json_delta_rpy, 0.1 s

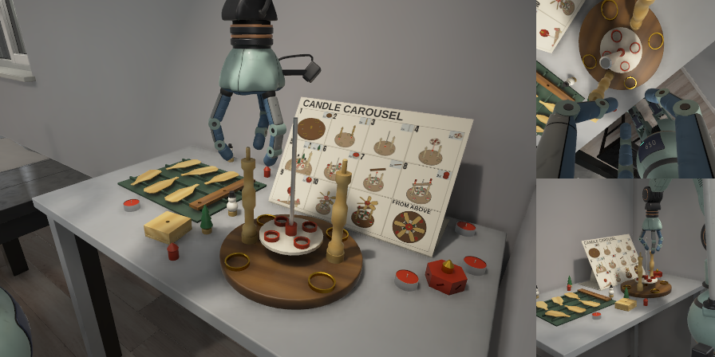R 382 -181 228, 0 0 -100, -98 -22 0, 50, tips 0 -21 141, 34 20 149, -34 20 149. Base. Camera -28 -480 399, 76 50 -40, 55 -83 1

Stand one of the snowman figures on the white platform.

{"arm": {"grip": 0.93, "thumb": {"thumb_x": 0.0, "thumb_y": -13.5, "thumb_z": -2.5}, "index": {"index_x": 11.4, "index_y": 6.3, "index_z": -3.1}, "middle": {"middle_x": -11.4, "middle_y": 7.3, "middle_z": -3.1}}}
